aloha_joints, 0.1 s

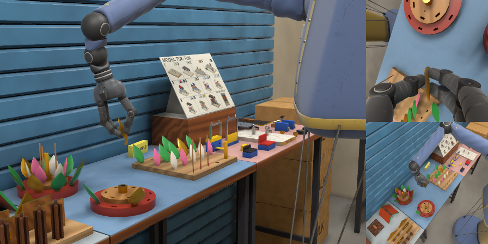R joints 106 26 -123 94 -75 26 154, 734 -177 175, -29 -7 -95, 96 -1 -29, 1, tips 0 -13 176, 15 10 178, -15 10 177. Torso joints 811. Base. Camera 274 1370 503, 16 -97 -19, -99 -16 -1
[1.848, 0.451, -2.142, 1.648, -1.308, 0.445, 2.681, 0.01, 0.000, -0.013, 0.176, 0.015, 0.010, 0.178, -0.015, 0.010, 0.177, 0.811, 0.000, 0.000, 0.000]

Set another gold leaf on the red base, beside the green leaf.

[1.807, 0.352, -2.126, 1.583, -1.281, 0.441, 2.670, 0.00, 0.000, -0.001, 0.171, 0.015, 0.001, 0.174, -0.015, 0.000, 0.174, 0.811, 0.000, 0.000, 0.001]
